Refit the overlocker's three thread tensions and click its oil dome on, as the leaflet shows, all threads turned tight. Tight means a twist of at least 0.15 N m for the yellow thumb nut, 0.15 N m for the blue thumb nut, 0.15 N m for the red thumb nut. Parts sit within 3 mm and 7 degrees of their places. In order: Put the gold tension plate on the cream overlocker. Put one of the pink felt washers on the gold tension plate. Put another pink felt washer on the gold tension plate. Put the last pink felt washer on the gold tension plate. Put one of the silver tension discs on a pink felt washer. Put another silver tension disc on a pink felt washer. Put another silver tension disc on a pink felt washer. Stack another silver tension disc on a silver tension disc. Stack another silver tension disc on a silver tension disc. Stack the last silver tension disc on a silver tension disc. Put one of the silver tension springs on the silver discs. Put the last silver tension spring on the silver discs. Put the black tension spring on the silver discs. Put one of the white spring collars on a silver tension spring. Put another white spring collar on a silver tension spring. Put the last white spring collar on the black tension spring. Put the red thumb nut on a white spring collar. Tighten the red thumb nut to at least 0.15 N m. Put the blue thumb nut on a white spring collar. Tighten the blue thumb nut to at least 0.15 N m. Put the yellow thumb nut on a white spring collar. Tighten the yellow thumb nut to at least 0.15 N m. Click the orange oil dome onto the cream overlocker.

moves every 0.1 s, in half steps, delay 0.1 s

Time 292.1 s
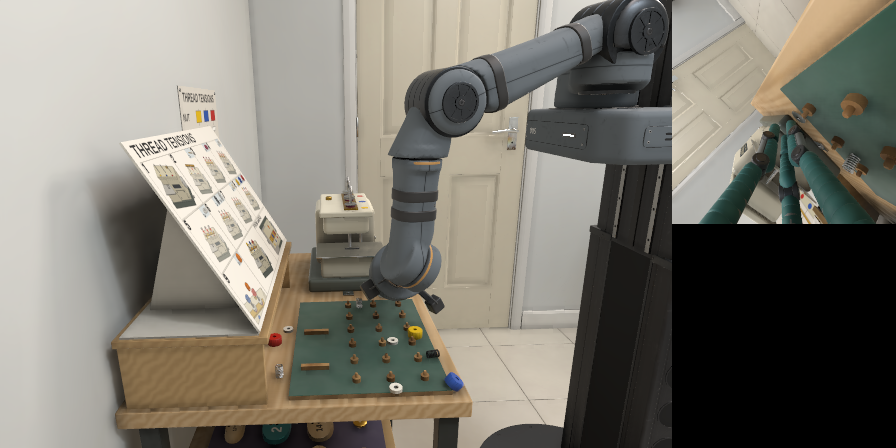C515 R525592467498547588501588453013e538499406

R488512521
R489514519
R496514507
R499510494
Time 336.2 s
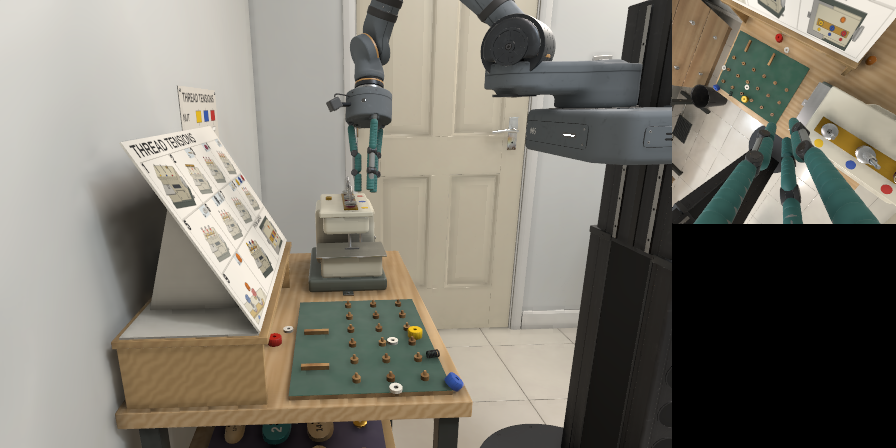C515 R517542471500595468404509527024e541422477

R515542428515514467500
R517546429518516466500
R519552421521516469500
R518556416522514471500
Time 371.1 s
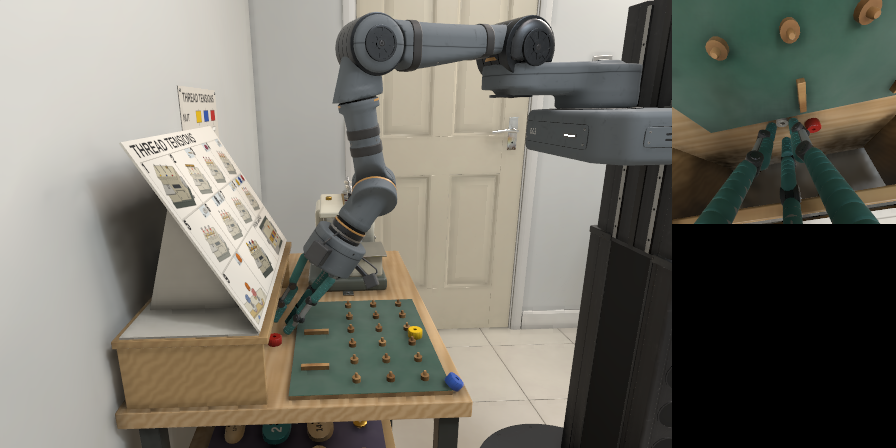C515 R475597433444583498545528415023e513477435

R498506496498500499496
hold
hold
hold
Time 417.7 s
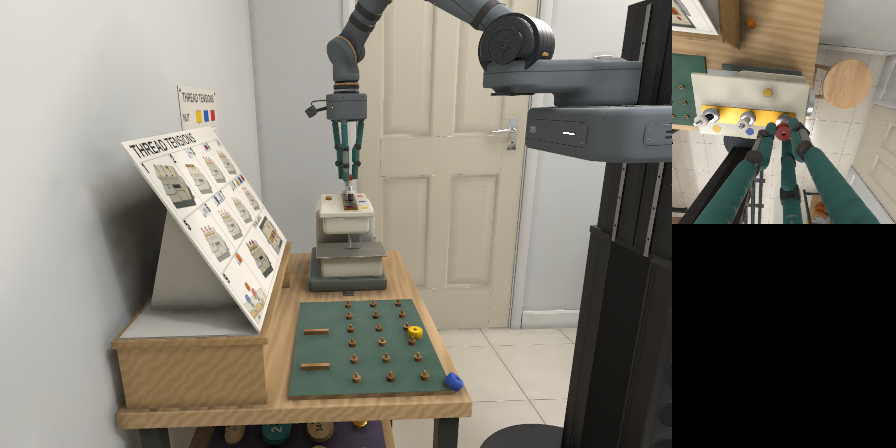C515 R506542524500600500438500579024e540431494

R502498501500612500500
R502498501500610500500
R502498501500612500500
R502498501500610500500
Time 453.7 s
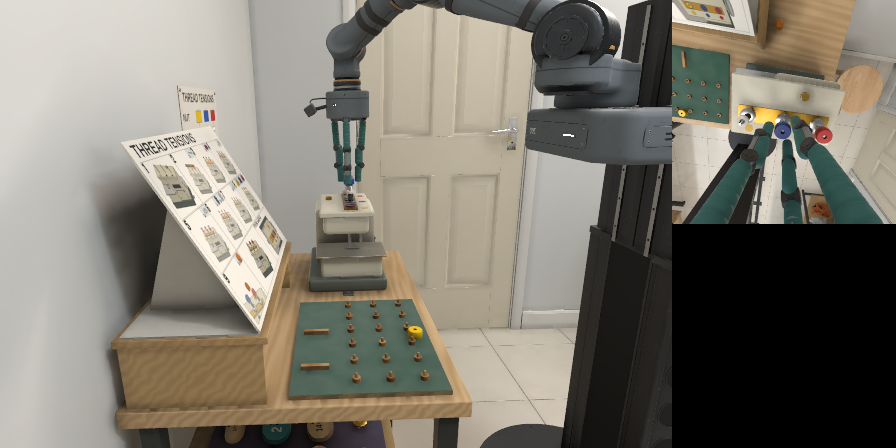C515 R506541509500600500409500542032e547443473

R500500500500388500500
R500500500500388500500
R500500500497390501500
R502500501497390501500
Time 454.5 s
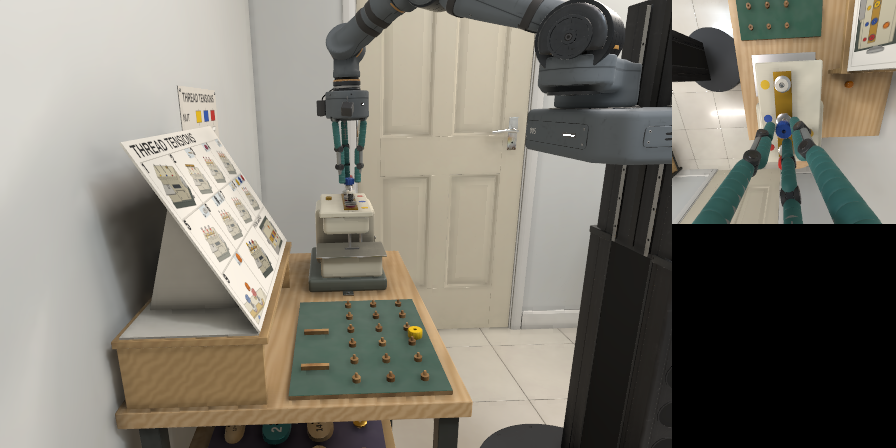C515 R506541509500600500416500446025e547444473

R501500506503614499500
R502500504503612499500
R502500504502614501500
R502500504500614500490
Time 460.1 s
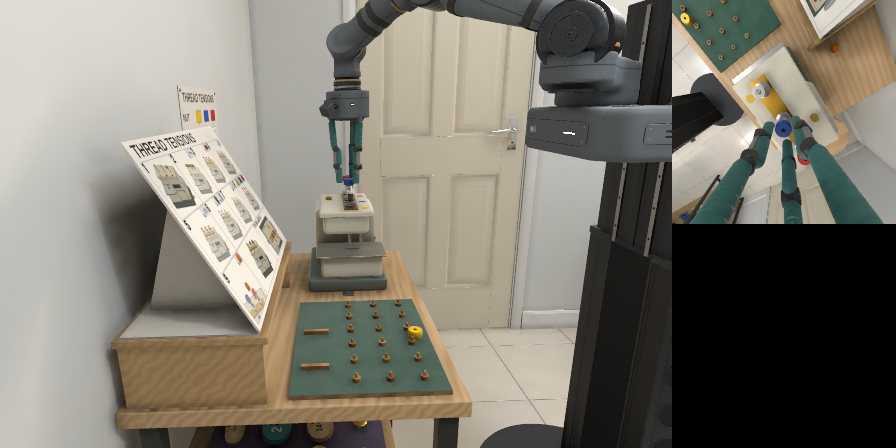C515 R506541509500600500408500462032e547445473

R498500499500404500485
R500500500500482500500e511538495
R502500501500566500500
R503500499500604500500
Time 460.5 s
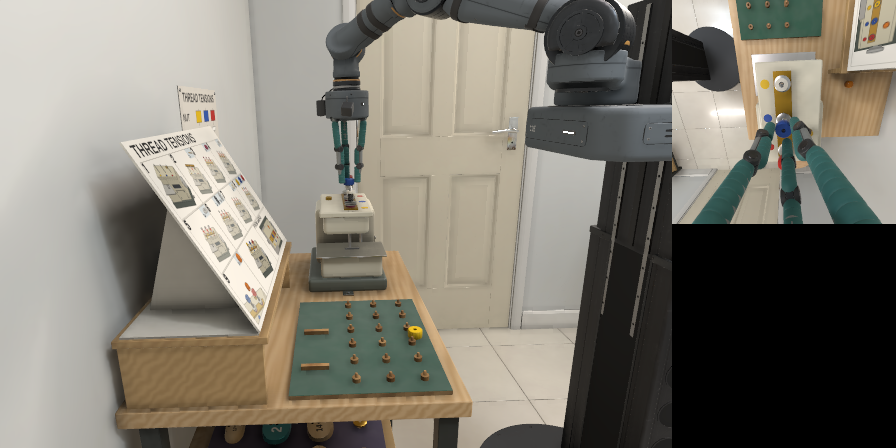C515 R506541509500600500415500447026e548449472

R501500503501612498500
R499500504501614498500e496492502
R502500504501612498500
R502500504503612499500
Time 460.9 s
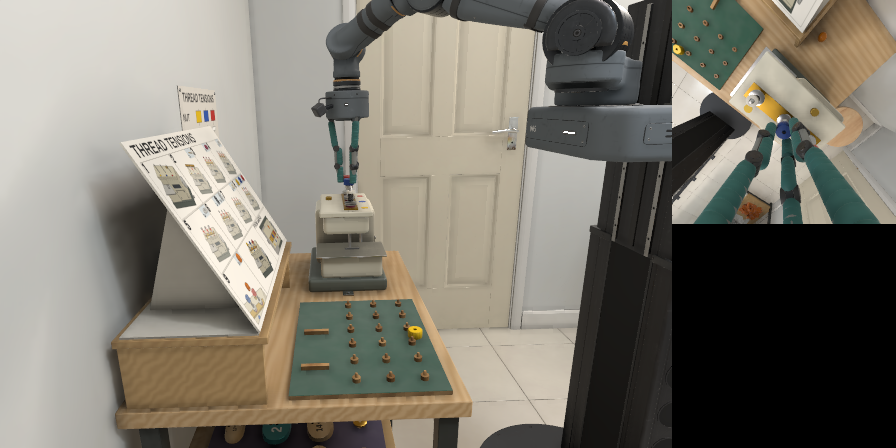C515 R506541508500600500404500526024e548447472

R502500504503614499490
R502500504501614498500
R502500504501612498500e498494503
R502500504501612498500
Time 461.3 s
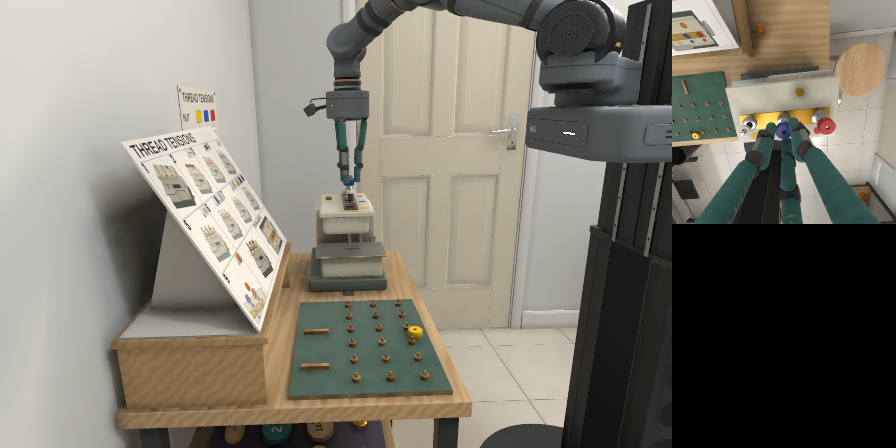C515 R506541508499600500455500589024e547444473

R502500504501612498500
R502500504501612498500
R502500504502612497500e493492503
R502500504501612496500
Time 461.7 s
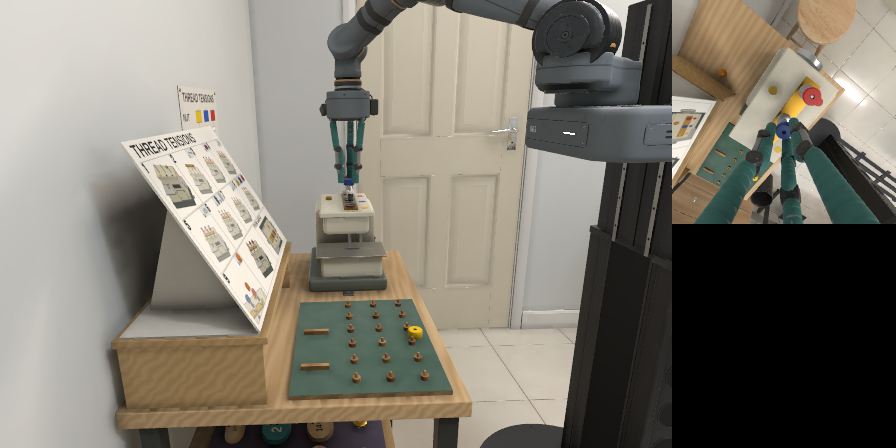C515 R506541509499600500535500594024e547442473

R502500504501614498500
R502500504501612498500e499494502
R502500504501612498500
R502500504501614498500
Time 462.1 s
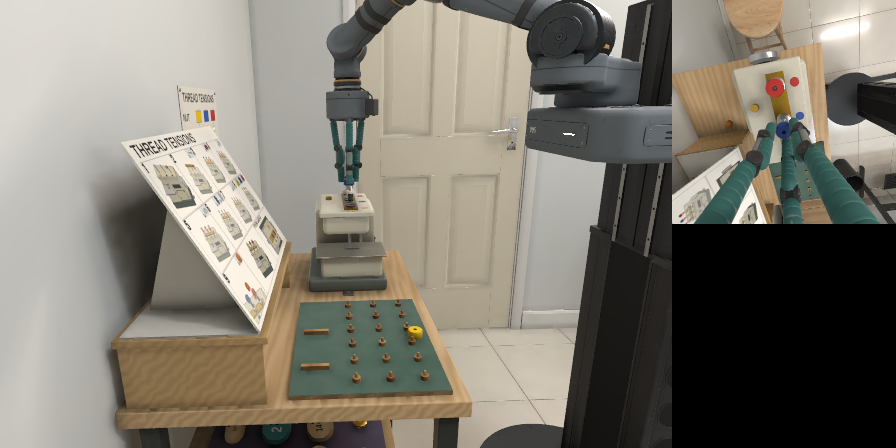C515 R506541509499600500593501537024e546440474

R502500504501612498500
R502500504501612498500e495496504
R502500504499612497500
R502500504499612497500
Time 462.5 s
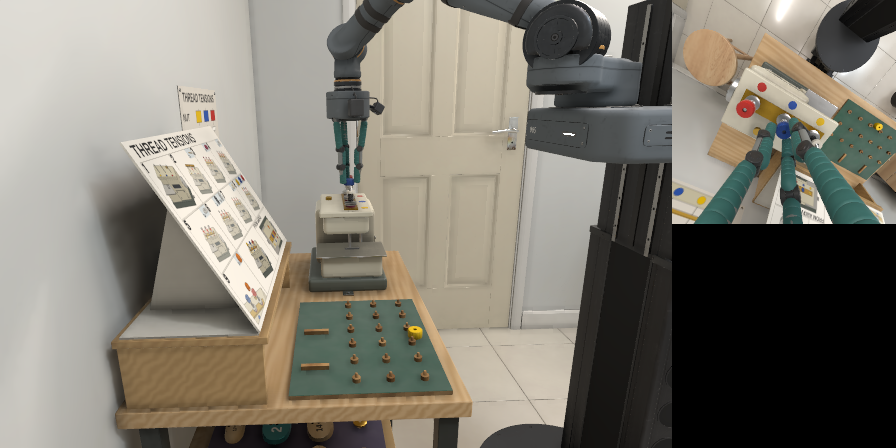C515 R506541509499600500590501456024e545439474

R502500504501612498500e495498504
R502500504501612498500
R502500504501612498500
R502498504501612498500e499496502
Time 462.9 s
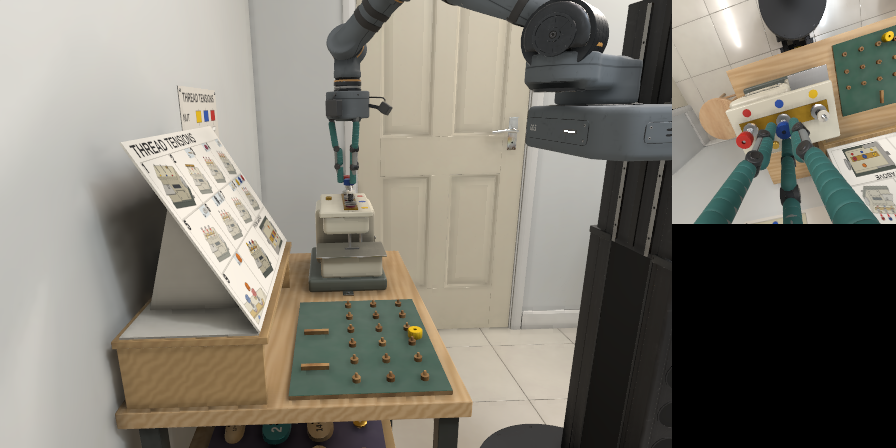C515 R506541509499600500528500404024e545437475

R502498504501606498500
R502498504501566498500
hold
R502498504500504500500
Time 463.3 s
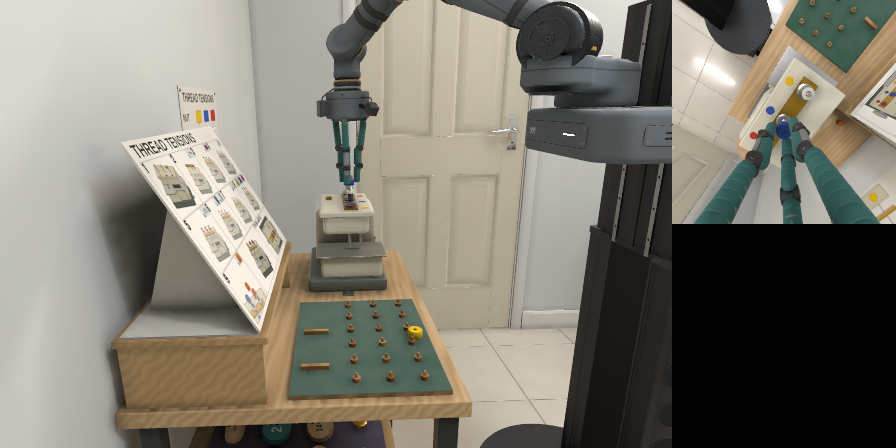C515 R506541509499600500478500402024e545437475

hold
hold
R502498504500454500510
R502498504500408500508
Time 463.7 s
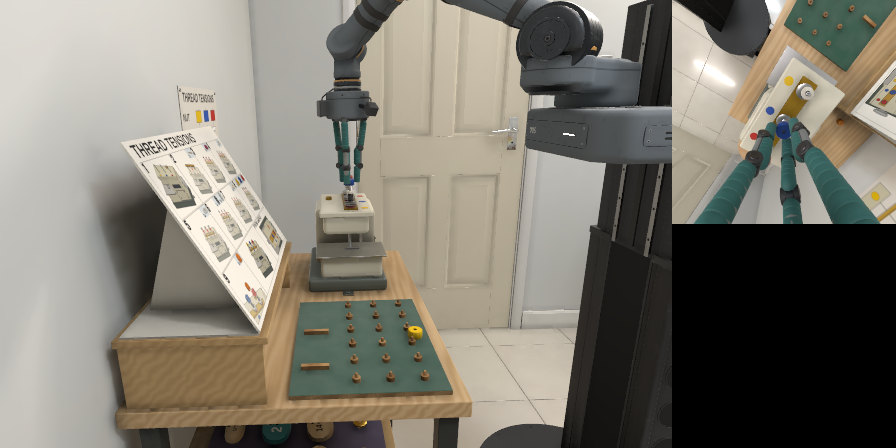C515 R506541509499600500490500401025e545437475

R502498504500388500500e500508500
R499500502500386500500
R499502497500388500500
R500502500500390500500e503512495
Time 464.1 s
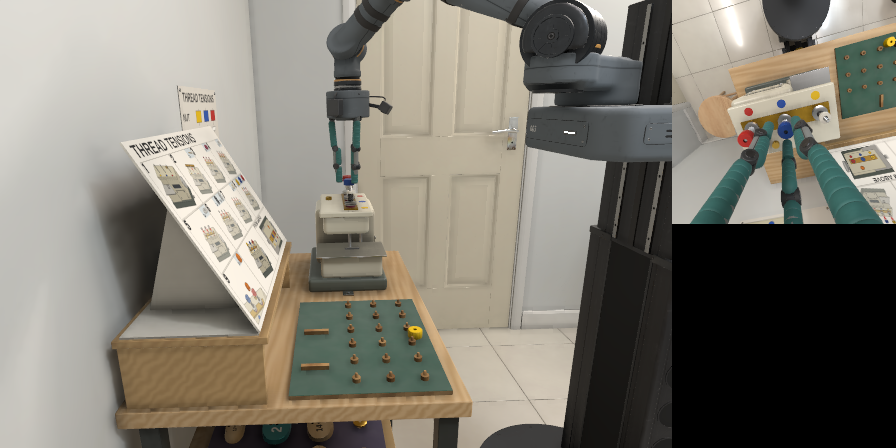C515 R506541509500600500567500426032e545438475

R500500500500390500500
R501498498500388500500
R500500500500388500500
R498500499500390500500
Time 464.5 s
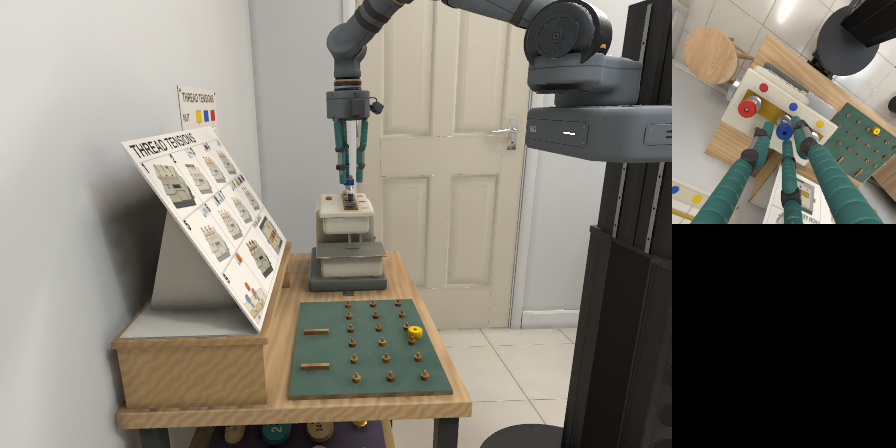C515 R506541509500600500600500500032e545439474

R500500500500390500500
R500500500500388500500
R500500500497388501500e505516496
R500500500497388501500
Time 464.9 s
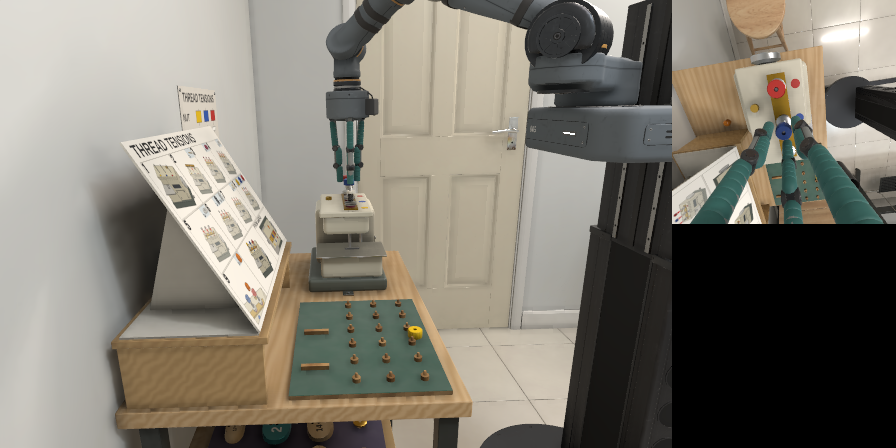C515 R506541509500600500567500574032e546441474

R500500500499390502500
R500500500502388501500
R502500501500390500500
R500500500500390500500
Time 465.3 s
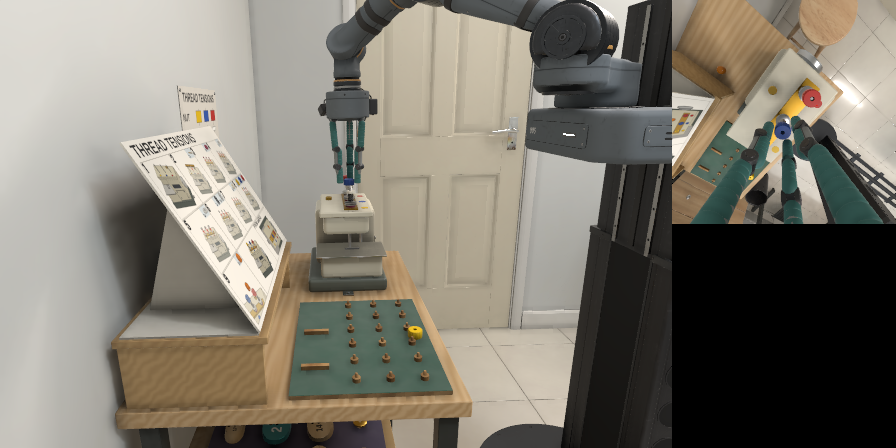C515 R506541509500600500491500600032e546442473

R499500502499388502500
R500500500499388502500
R500500500499390502500
R500500500500390500500
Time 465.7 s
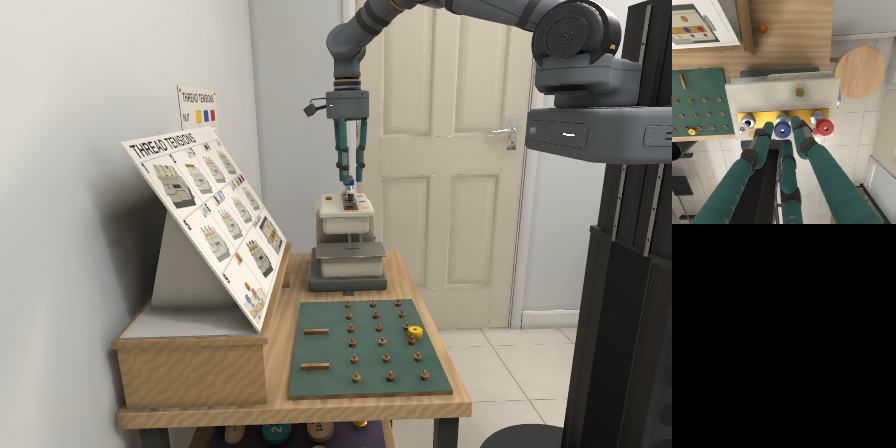C515 R506541509500600500420500560032e547443473

R500500500500388500500
R500500500500388500500
R500500500499388502500
R500500500497390501500
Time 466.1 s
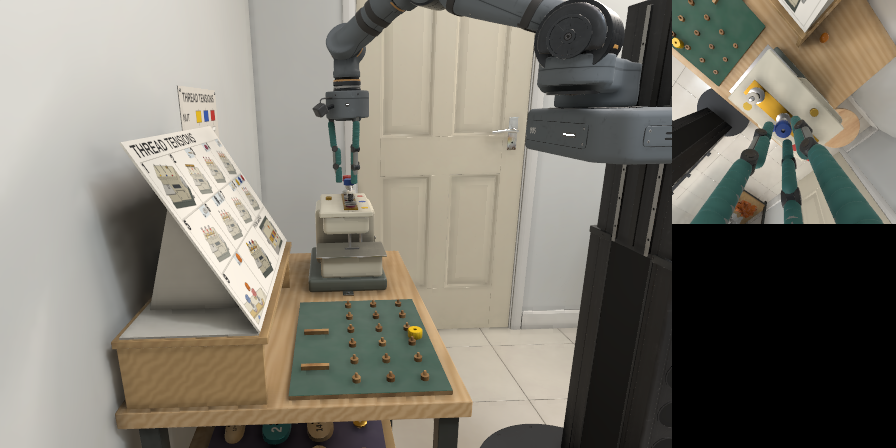C515 R506541509500600500402500481032e547444473

R500500500500390500500
R499500502500404500485
R500500500500482500500
R500500500500564500500
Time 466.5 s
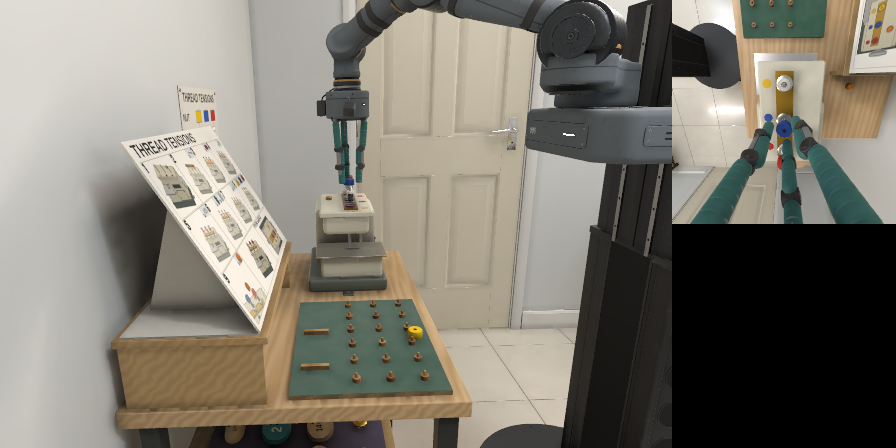C515 R506541509500600500426500433028e547445473

R501500503500604500500
R501500506500614500500
R502500504501614498500
R502500504501614498500
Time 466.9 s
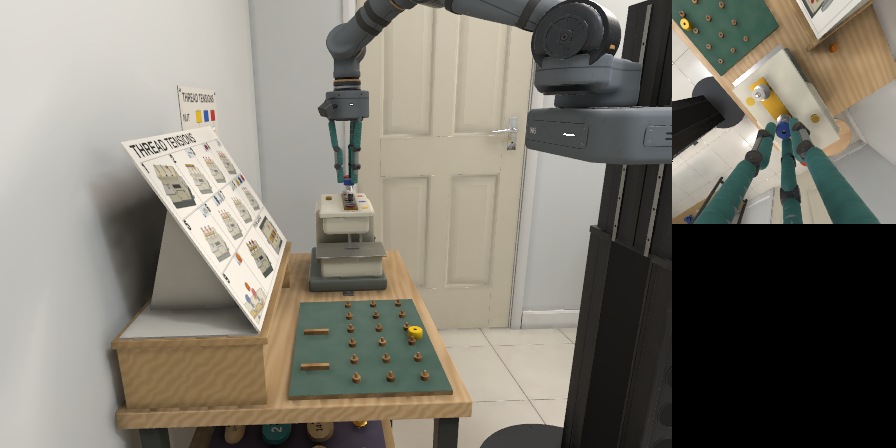C515 R506541509500600500400500506025e546442473

R502500504503612499490
R502500504501614498500
R502500504501612498500
R502500504501614498500
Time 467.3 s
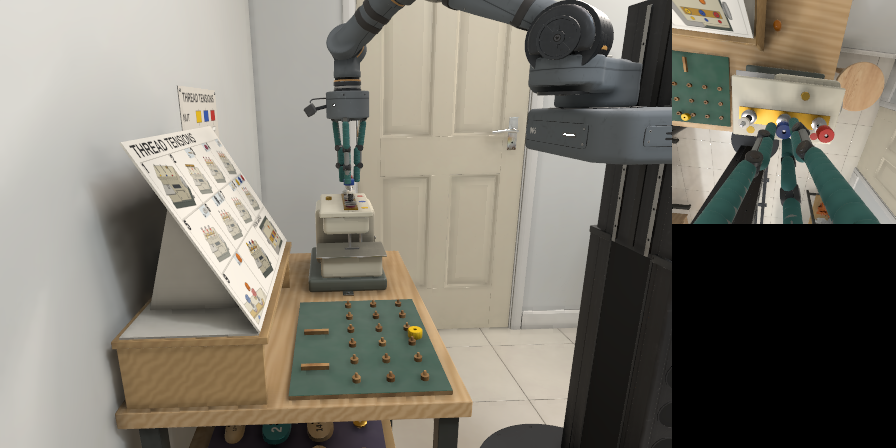C515 R506541509499600500437500578024e546440474

R502500504501612498500
R502500504501612498500
R502500504502614497500
R502498504502614497500
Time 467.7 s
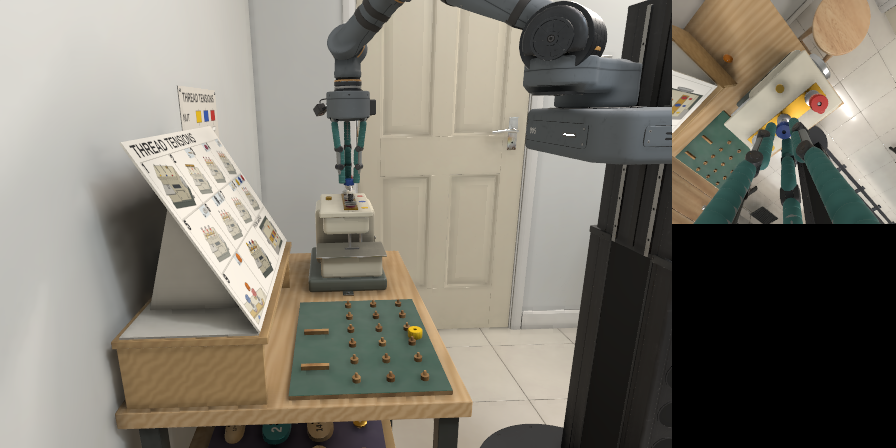C515 R506541509499600500515500599024e545437475

R502498504501612498500
R502498504501612498500
R502498504501614498500
R502498504501612498500
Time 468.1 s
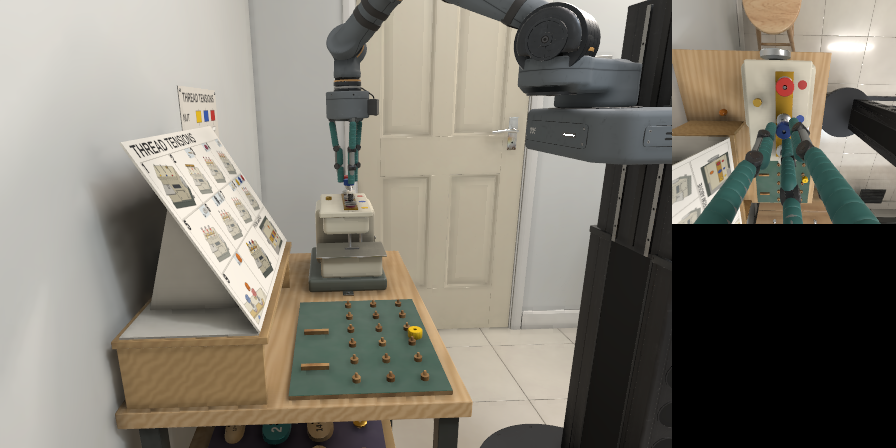C515 R505541509499600500583500556024e544436476

R502498504501614498500e509534487
R502498504501614498500
R502498504503614499500
R502498504501610498500
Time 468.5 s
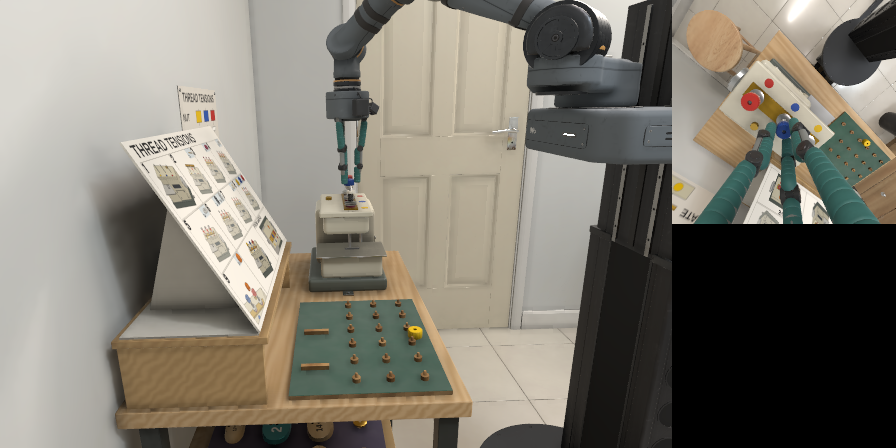C515 R506541509499600500597501475024e545439474

R502498504501612498500e496498502
R502498504501612498500
R502498504501612498500
R502498504501612498500
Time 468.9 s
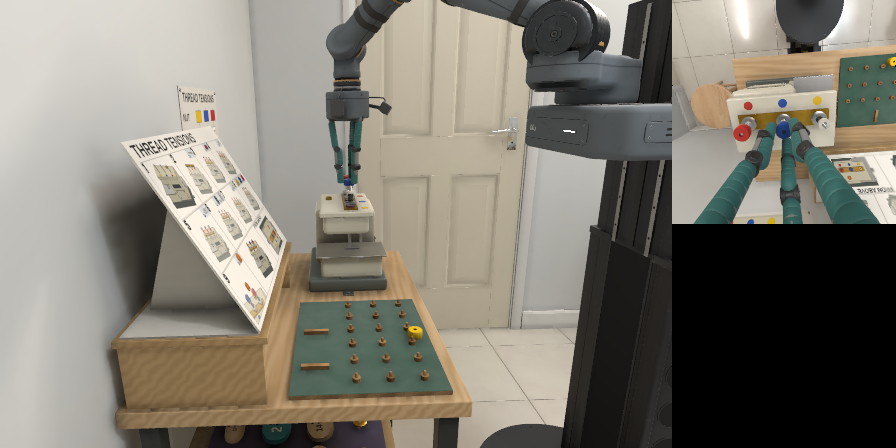C515 R506541509500600500547500411024e545438475

R502498504501610498500e499498502
R502498504501602498500
R502498504501566498500
hold
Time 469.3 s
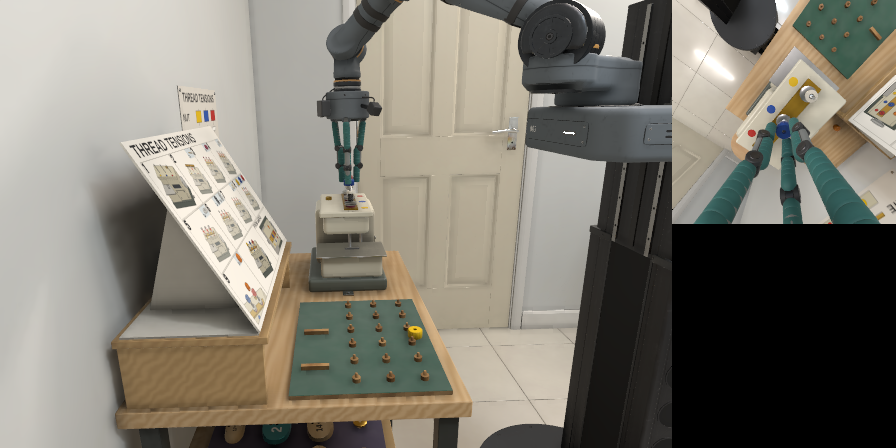C515 R506541509500600500480500402024e545437475

hold
hold
R502498504500454500510
R502498504500408500508
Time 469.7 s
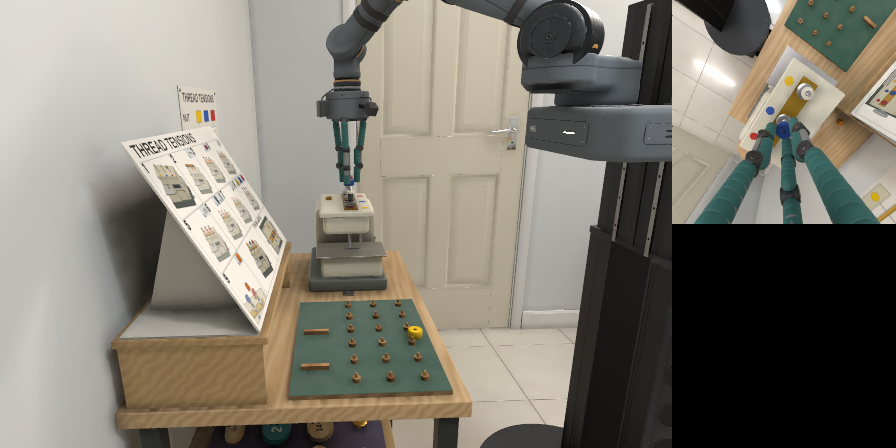C515 R506541509499600500490500400025e545437475

R502498504500388500500e501508498
R502500501500386500500
R499500497500388500500
R498500499500390500500e501510496
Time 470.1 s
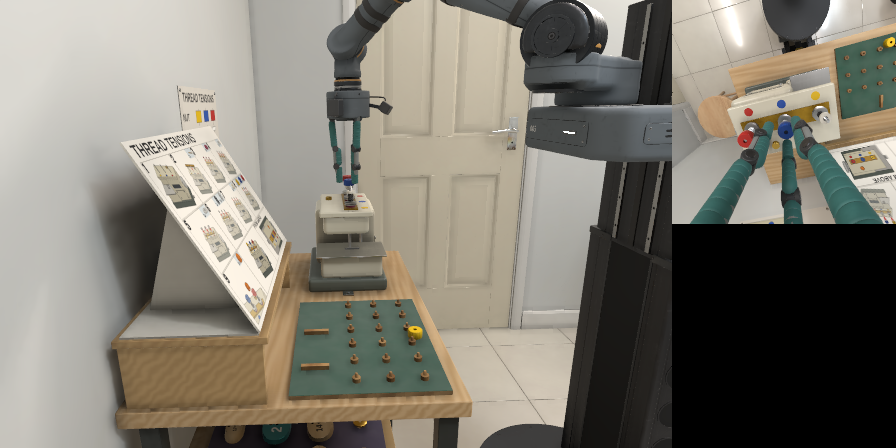C515 R506541509500600500567500426032e545438475

R498500499500388500500
R500500500500388500500
R500500500500388500500
R500500500499390502500e505510496
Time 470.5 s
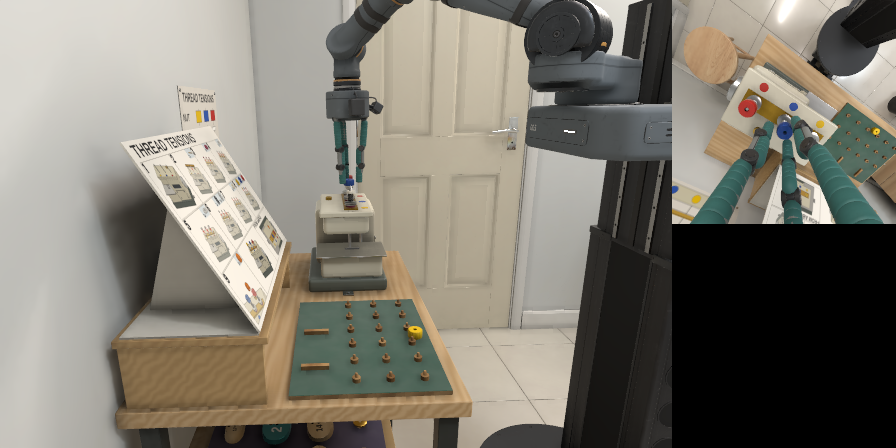C515 R506541509500600500600500501032e545440474

R500500500499390502500
R502500501500390500500
R500500500500390500500
R500500500500390500500
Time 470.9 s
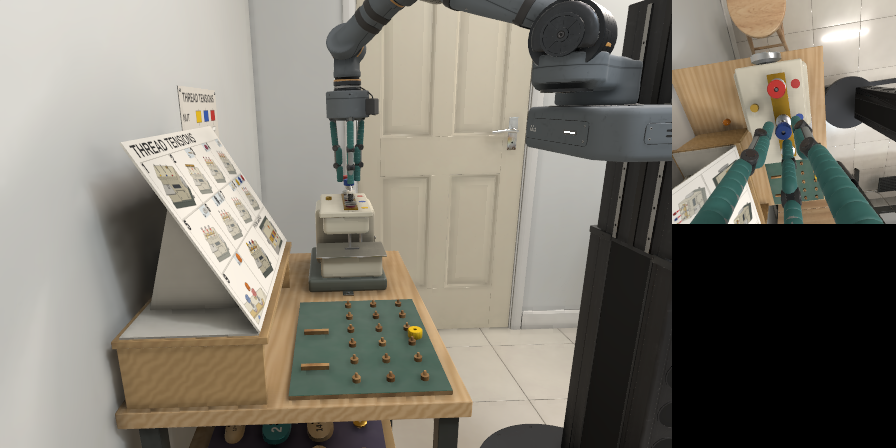C515 R506541509500600500567500574032e546441474

R500500500499388502500e503512495
R500500500499388502500
R500500500499390502500
R500500500500390500500
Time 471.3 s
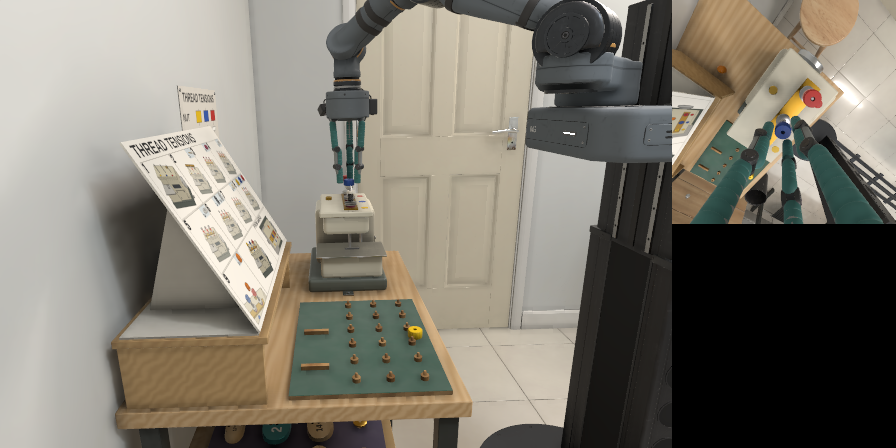C515 R506541509500600500490500600032e547443473

R500500500500390500500
R500500500500388500500
R500500500499388502500
R500500500499390502500
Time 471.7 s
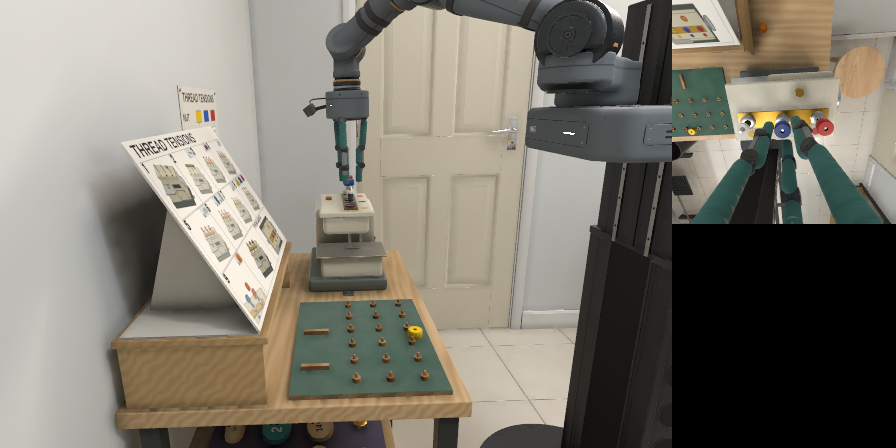C515 R506541509500600500420500560032e547444473

R501500503499390502500
R500500500500388500500e509526494
R498500499500388500500
R499500497500390500500
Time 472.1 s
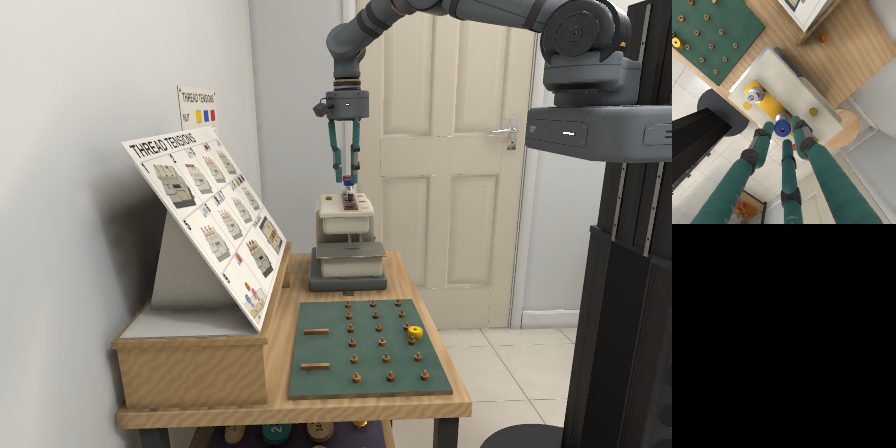C515 R506541509500600500402500481032e548448472

R502500501500388500500e504514498
R501502503498404499485
R500500500500482500500
R498500499500564500500
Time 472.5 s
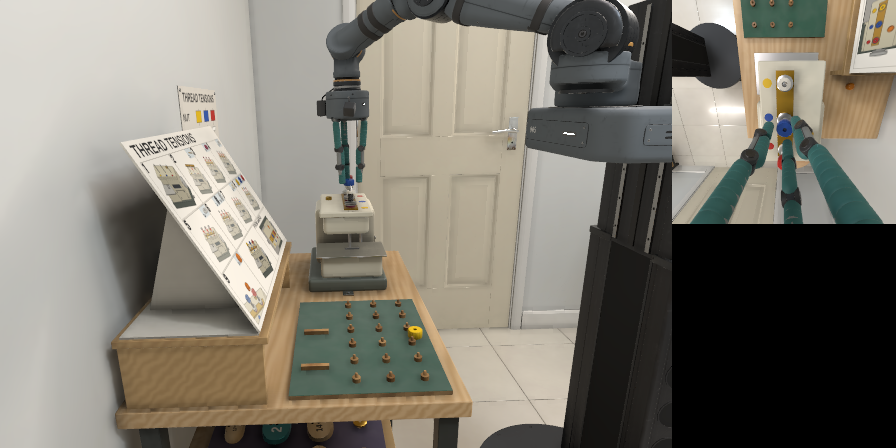C515 R506541509500600500426500433032e548450472

R498500499500604500500
R500500500500610500500e498490503
R502500501500612500500
R500500500501612498500
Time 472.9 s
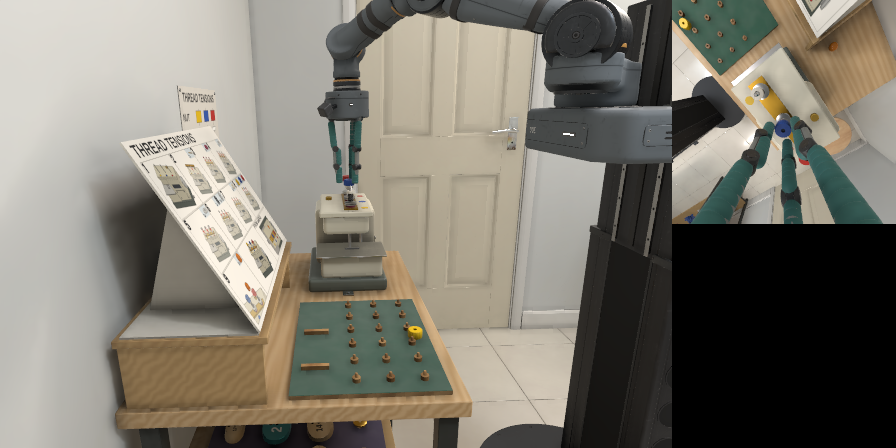C515 R506541509500600500400500507027e548447472

R499498502503610499500
R499498502503610499500e501494498
R502498504502612501500
R502498504500612500500
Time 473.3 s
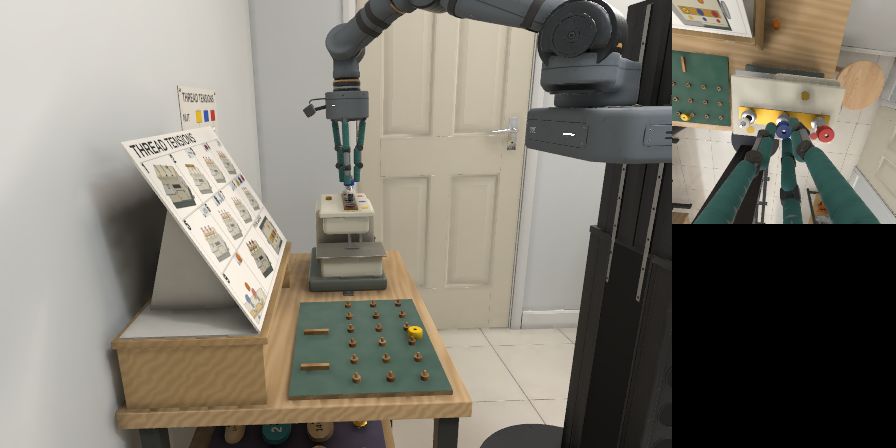C515 R506541508500600500438500578024e547445472

R502498504500612500500
R502498504501610498490
R502498504501610498500e496494502
R502498504501612498500
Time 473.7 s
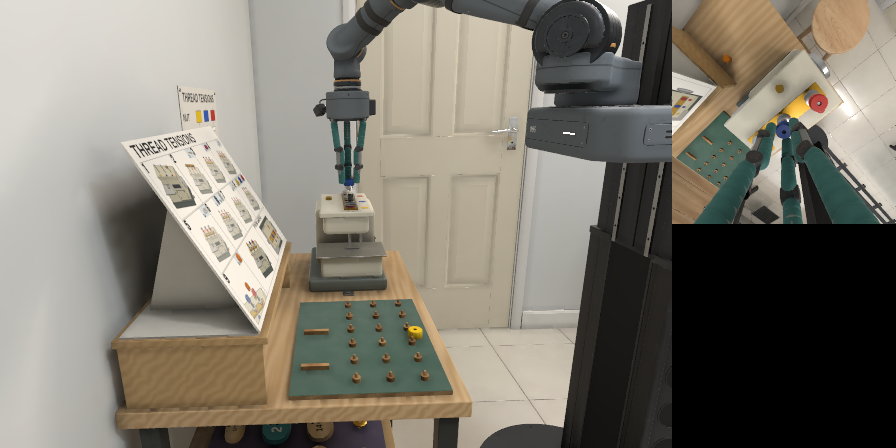C515 R506541509499600500515500599024e547442473

R502498504501612498500
R502498504501612498500
R502498504502610497500e494496501
R502498504502610497500
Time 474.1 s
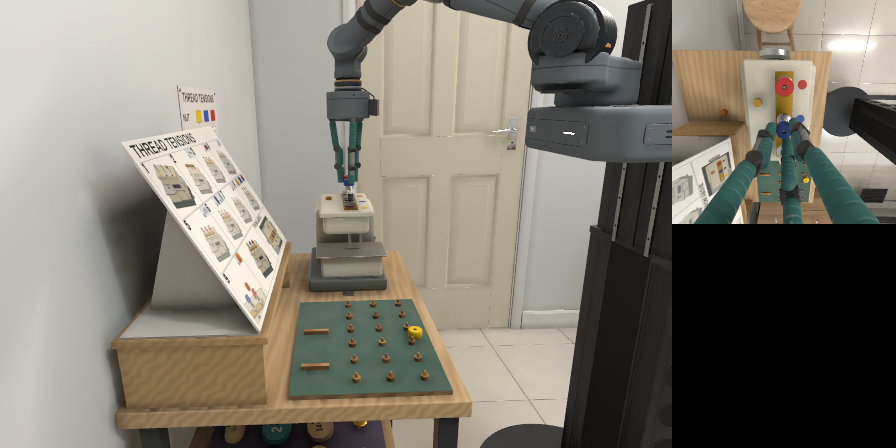C515 R506541509499600500584501555024e546441474

R502498504501612498500
R502498504501612498500
R502498504501612498500e495498504
R502498504501612498500
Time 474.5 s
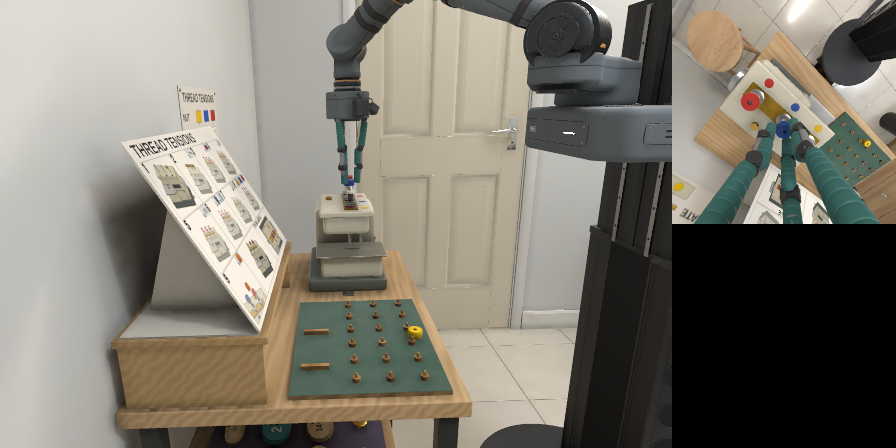C515 R505541509499600500597501475024e545439474

R502498504501612498500
R502498504501610498500
R502498504501610498500e499498502
R502498504501612498500
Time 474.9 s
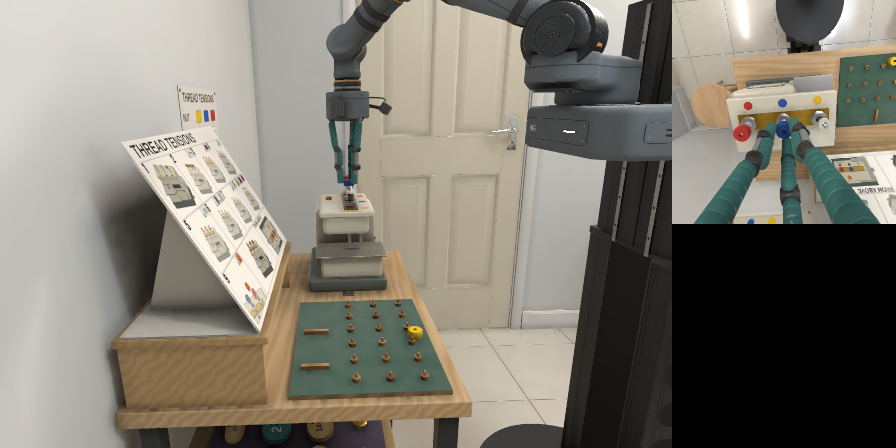C515 R505541509499600500547500412024e545438475

R502498504501612498500
R502498504501604498500
R502498504500564500500
R502498504500524500500
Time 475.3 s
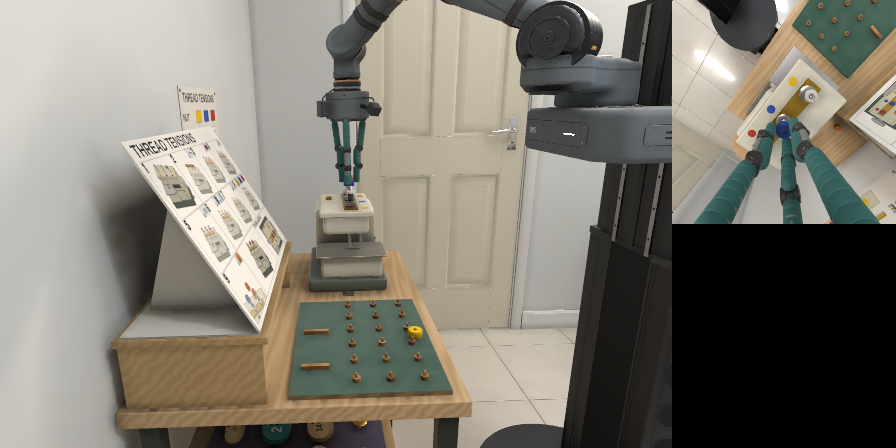C515 R505541509500600500480500402024e544437475

hold
hold
R502498504500454500510e505508496
R502498504500410500508
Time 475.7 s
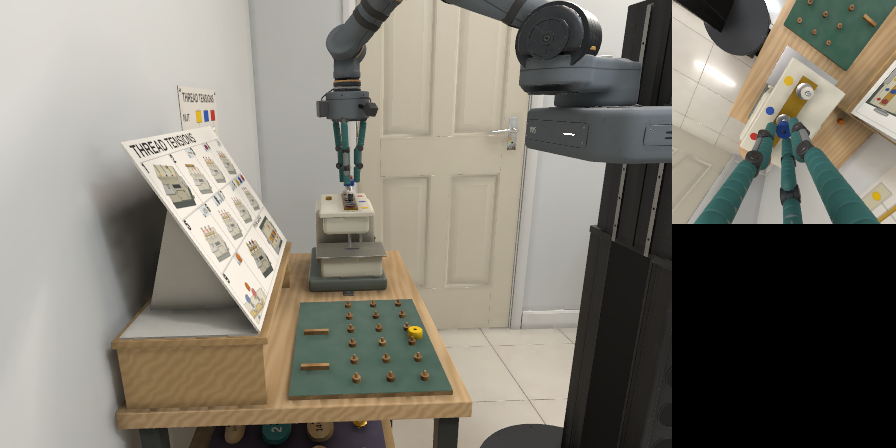C515 R505541509500600500489500401026e545437475

R503498502500392500500
R500498500498392499500
R498500499498394499500
R498502499499394502500e502512497
